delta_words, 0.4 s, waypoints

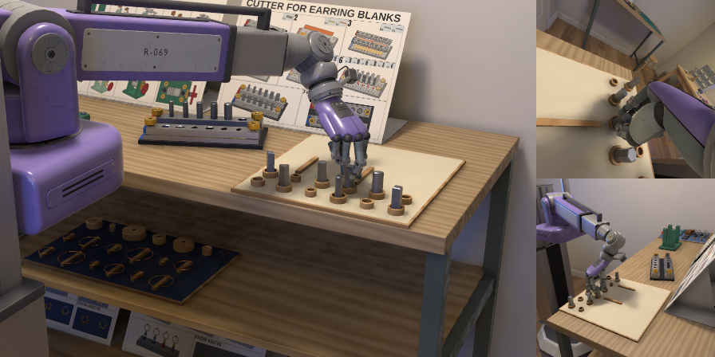R 159 577 1506, 0 100 1, 55 0 -84, 14, tips 15 34 122, 23 62 123, 7 63 123, -8 30 73, -17 31 65. Base. Camera 626, 0 37 93, 100 -1 0

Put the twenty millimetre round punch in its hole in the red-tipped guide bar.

R up 16 tipaway 0 close 14t501506499i500498500m500497499r500499495l501500497 B500500500
